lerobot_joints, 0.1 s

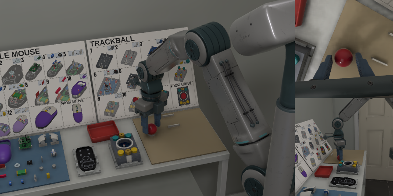R joints -4 35 -7 98 5 47 -15, 589 -3 859, 0 0 -100, 18 -98 0, 49. Torso joints 452. Camera -543 784 1857, 70 -47 -54, -57 -82 -2
{"j1.pos": -4.4, "j2.pos": 34.8, "j3.pos": -6.6, "j4.pos": 98.2, "j5.pos": 5.5, "j6.pos": 47.3, "j7.pos": -15.4, "grip.pos": 45, "t1.pos": 451.7}

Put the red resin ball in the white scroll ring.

{"j1.pos": -4.4, "j2.pos": 34.8, "j3.pos": -6.6, "j4.pos": 98.2, "j5.pos": 5.5, "j6.pos": 47.4, "j7.pos": -15.3, "grip.pos": 8, "t1.pos": 451.7}
